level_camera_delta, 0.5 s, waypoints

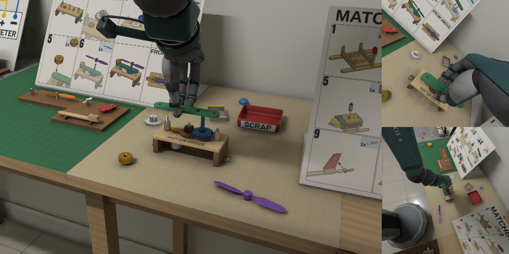R -10 259 579, -1 100 1, 36 0 93, 18, tips 16 30 124, 24 62 126, 7 63 125. Base. Camera 364, 1 46 89, 100 -2 0

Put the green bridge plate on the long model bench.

R475531434499497498485t501508498i499495499m500497499
